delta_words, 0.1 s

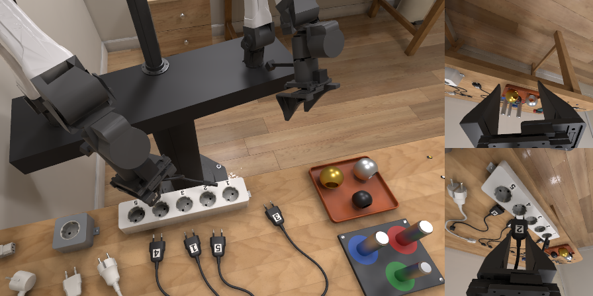R -159 510 238, 38 89 -24, 54 0 84, 28. L 190 558 497, 18 83 -53, 80 19 57, 75. Camera 628, -2 83 56, 100 2 0

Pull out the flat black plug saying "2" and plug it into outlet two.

R right 0 close 10
